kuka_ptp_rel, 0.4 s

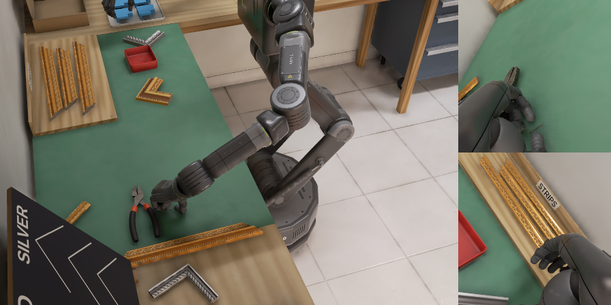R joints 78 82 -77 107 89 -53 -1, 454 -374 143, 0 0 -100, 90 43 0, 60, tips 15 9 124, 21 84 126, 4 84 125, -13 85 121, -28 87 109. L joints 61 68 -75 56 126 -60 -79, 475 518 -4, 0 0 -100, -65 76 0, 8, tips 18 -30 106, 18 -63 108, 6 -43 74, -10 -40 66, -21 -39 59. Torso joints 317. Base. Camera 604 1477 1109, -22 -70 -69, -95 30 0

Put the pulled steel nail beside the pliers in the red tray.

L: GRIP(0.0)
L: SET_thumb({thumb_x -0.5, thumb_y -4.8, thumb_z 0.4})
L: SET_index({index_x 0.6, index_y 7.6, index_z -0.6})
